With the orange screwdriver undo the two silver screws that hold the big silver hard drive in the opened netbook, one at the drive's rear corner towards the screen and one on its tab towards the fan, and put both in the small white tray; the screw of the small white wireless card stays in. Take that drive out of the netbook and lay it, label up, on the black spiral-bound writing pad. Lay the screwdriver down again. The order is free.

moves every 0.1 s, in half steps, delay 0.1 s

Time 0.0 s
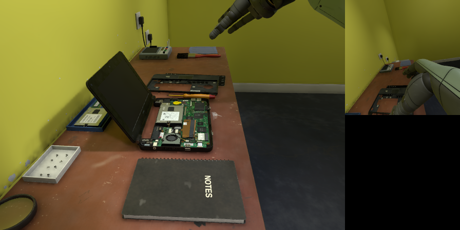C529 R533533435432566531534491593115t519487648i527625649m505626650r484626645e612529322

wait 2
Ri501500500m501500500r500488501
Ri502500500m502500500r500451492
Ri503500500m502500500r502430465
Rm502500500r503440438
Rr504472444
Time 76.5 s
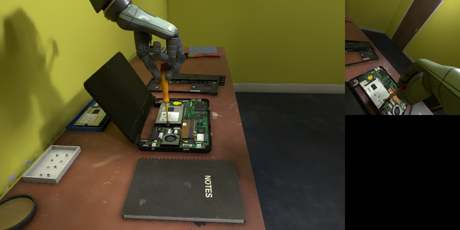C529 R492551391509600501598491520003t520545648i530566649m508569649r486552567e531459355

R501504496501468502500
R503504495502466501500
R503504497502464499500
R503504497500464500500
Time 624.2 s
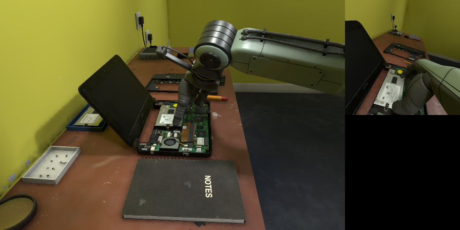C529 R502582397465593505525504597067t519513649i531607650m508592647r487551568e599531332

hold
Rt502518498i498485500m500501501
R498502501t502517499i498486500
R500500500t502516499m500502502
R500498500500500500500
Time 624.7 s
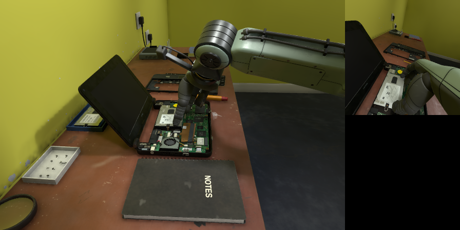C529 R502582397465593505525505597067t519513649i532607650m508592647r487551568e599531332

R500494500t502517499
R500492500t502519498i498485500m500500501
R500492500
hold
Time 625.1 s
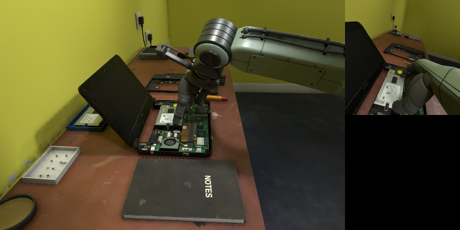C529 R503581397465594505525504597067t519514649i532607650m508593648r487551568e599531332

hold
Rt502517498
R500498500
Rt502515499i498486500m500501500
hold
R500498500
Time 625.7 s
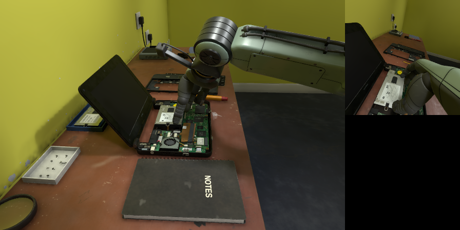C529 R502581397465593505525505597067t519514649i532608650m508593648r487551568e599531332

R500496500
R501492502t502518498i498484500m500499500
R500486500t502520498i498483500m500498500
R499482498
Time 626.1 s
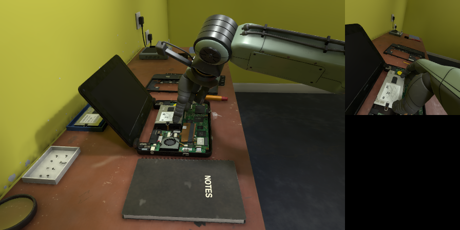C529 R502580397465593504525505597067t519514649i531607650m508593648r487551568e599531332

R500480494
R502484483
R502490468500498500500
R502492454t502517498i499484500m501500500
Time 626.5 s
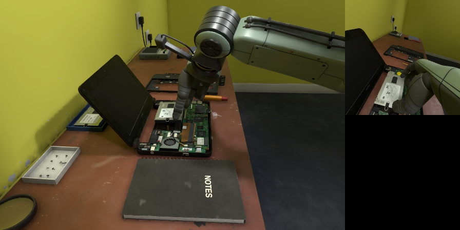C529 R503576395465593505525505597067t519515649i531608650m507593648r487551568e599531332

R503496441
R504500437t502516498
R504502435t502515498i498485499
R504500435498498501500m500501500
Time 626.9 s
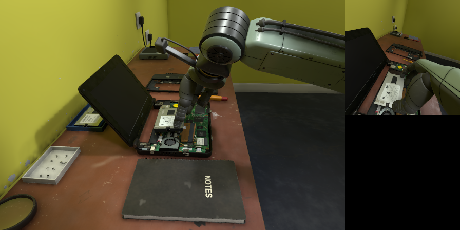C529 R503575382465593505524504597067t519515649i532608650m508593648r487551568e603531330

R503498433
R503500433t502514499i498486500
R504500435500498500500t501513499m500502500
R504500435t501512499i498487500
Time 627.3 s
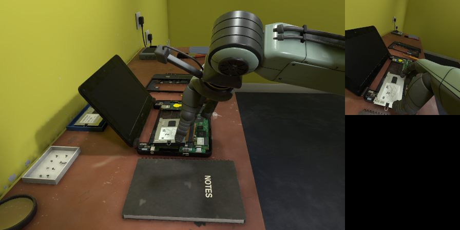C529 R504575367464593505523504597067t519514649i532608650m508593648r487551568e607531329

R503500433498498499500t501511499
R501500434m500501501
R502500435498498501500t502512499i498486500
R504500435t502513499
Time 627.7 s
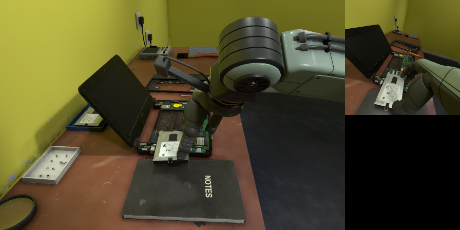C529 R505575352464593505523504597068t519514649i532608650m508594648r487551568e607531329

R504500435
R501502442
R502506452498498499500
R501510465
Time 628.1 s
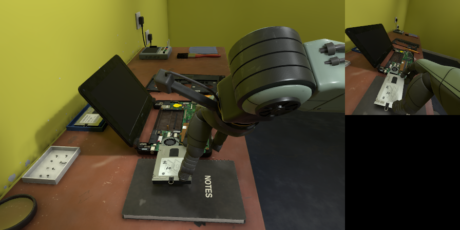C529 R506576339464593504522504597068t519514649i532608650m508594649r487551568e606531329

R499514480
R500516492
R501516498
R500514500
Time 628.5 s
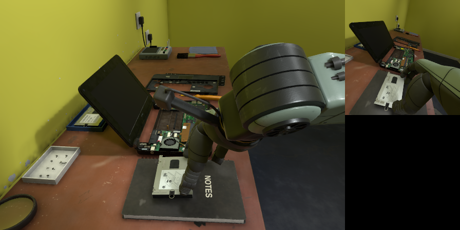C529 R506579335465593503522505598068t519514649i532608650m508594649r487551568e605531329

R500510500
R500506500
hold
R500502500
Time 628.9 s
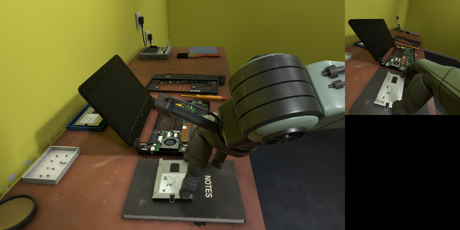C529 R506581335464593503522505598068t519514649i532608650m508595649r487551568e605531329

hold
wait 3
R500502500t501512499i498487500
Rt501506500i499491500m500505500r500499502
Rt501494501i499499501m500513501r500498507
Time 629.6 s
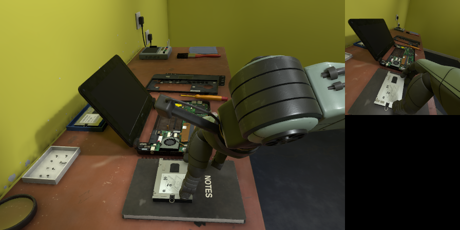C529 R506581335464593503522505598068t519514649i532608650m508595649r487551568e605531329

Rt501486500i499505500m500517501r500498509
Rt500484499i499507500m500514500
Rt500486498i500507499m500511500r500499506
Rt500495499i500503500m500508500
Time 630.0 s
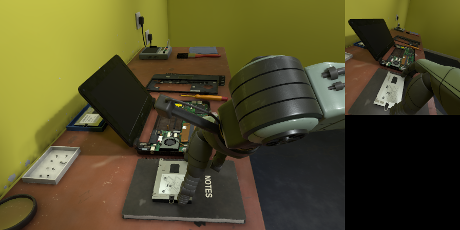C529 R506581335464593503521505598092t519500649i531613650m508611649r487549577e605531329

hold
R500500500t500502500i500499500m500504500
R500496500i500499500
R500488500
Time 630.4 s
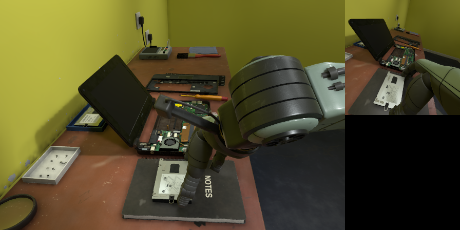C529 R506581335465593503522505598098t519498648i531614650m508616650r487548580e605531329

R501476502m500498500
R501464502500498500500t500499500i500501500
R501450504500496500500t500495500i500505500m500502500
R502438508500492500500t500492500m500506500
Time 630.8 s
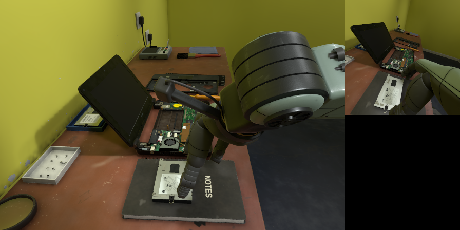C529 R506575335464593503520505598098t519498648i531614650m508615649r487548580e605531329

R501424512500488500500t500490499i500509499m500510500
R502416516500486500500
R501416518502486499500
R502424516502486499500i500501500
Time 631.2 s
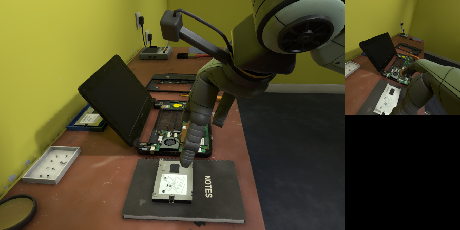C529 R506558338464593499511505599115t519488647i531624649m508625650r487548580e606531329

R501442510500490500500t500499500i500501500
R500462506500494500500
R499482504
hold
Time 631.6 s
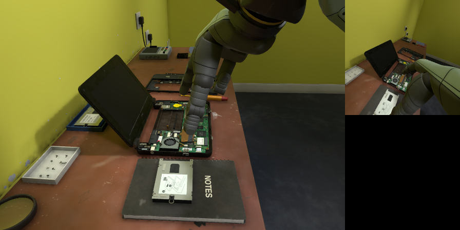C529 R506546340465593497504505600115t519487647i531625649m508626650r487548580e604531329

R500500500
hold
hold
hold
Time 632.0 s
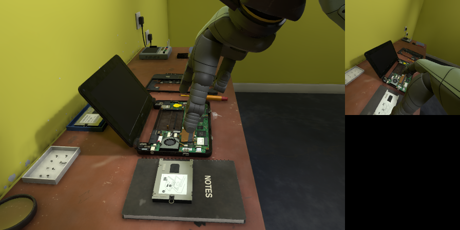C529 R506546340465594497505505600115t519487647i531625649m508626650r487548580e604531329

hold
hold
hold
